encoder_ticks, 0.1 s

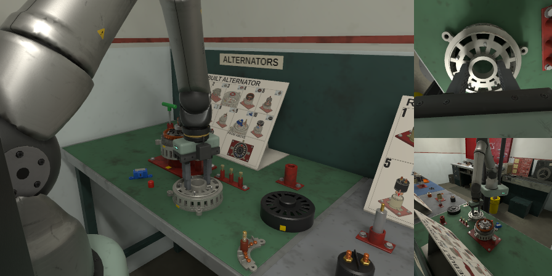R joints 50 38 12 115 -15 29 -41, 391 -302 49, 0 0 -100, 23 -97 0, 47. Torso joints 546. Base. Camera -272 -118 404, 90 -29 -32, -31 -95 -1
2618,2480,2180,3352,1876,2376,1581,47,546,0,0,2048

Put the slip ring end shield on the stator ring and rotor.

2623,2463,2187,3350,1882,2395,1577,37,546,0,0,2048
